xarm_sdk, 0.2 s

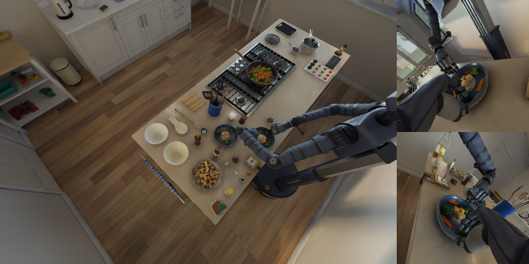R 310 215 969, 4 23 -97, 19 95 24, 16, tips 15 31 124, 21 63 126, 4 63 126, -13 63 121, -28 65 109. L 352 403 970, -6 -23 -97, 25 94 -24, 15, tips 15 -32 124, 24 -62 125, 6 -62 125, -10 -40 64, -21 -39 59. Base. Camera 70 1067 2210, 37 -20 -91, -41 -91 3
right.set_servo_cartesian([310.5, 214.8, 969.4, 166.3, -0.2, 169.0])
right.set_gripper_position(143)
right.move_thumb(15.1, 31.5, 124.4)
right.move_index(20.7, 62.7, 125.7)
right.move_middle(3.7, 62.6, 125.6)
right.move_ring(-12.6, 63.0, 121.1)
right.move_little(-27.7, 64.6, 109.3)
left.set_servo_cartesian([352.0, 403.1, 969.8, -166.2, 0.2, 165.1])
left.set_gripper_position(135)
left.move_thumb(15.2, -31.8, 124.0)
left.move_index(23.6, -61.9, 125.2)
left.move_middle(6.3, -62.0, 124.9)
left.move_ring(-10.1, -40.4, 64.0)
left.move_little(-21.5, -39.0, 59.4)
base.move(0.0, 0.0, 0.0)

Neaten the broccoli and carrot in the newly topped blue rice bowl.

right.set_servo_cartesian([309.4, 214.3, 995.3, 166.3, -0.2, 169.0])
right.set_gripper_position(142)
right.move_thumb(15.3, 31.6, 124.3)
right.move_index(20.0, 63.0, 125.7)
right.move_middle(3.7, 62.4, 125.5)
right.move_little(-28.0, 64.5, 109.3)
left.set_servo_cartesian([352.1, 403.3, 995.6, -166.1, 0.2, 165.1])
left.set_gripper_position(131)
left.move_thumb(15.4, -32.0, 124.1)
left.move_index(23.5, -61.8, 125.2)
left.move_middle(6.3, -61.8, 124.8)
left.move_ring(-10.1, -40.4, 66.0)
left.move_little(-21.1, -39.0, 59.8)
